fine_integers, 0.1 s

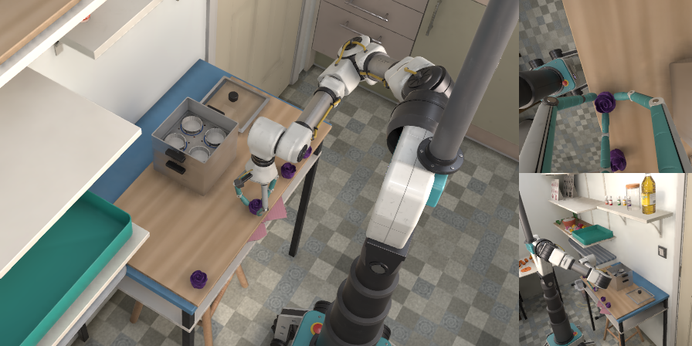R 359 -122 39, 0 0 -100, 60 -80 0, 39, tips 0 -26 199, 22 12 199, -23 13 200. Base. Camera 53 949 1640, 17 -58 -79, -92 -38 8
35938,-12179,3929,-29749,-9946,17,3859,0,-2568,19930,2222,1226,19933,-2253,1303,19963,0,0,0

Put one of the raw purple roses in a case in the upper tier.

36631,-12210,6715,-29749,-9944,9,2372,0,-2242,19862,1755,968,19793,-1904,1118,19890,4,2,1
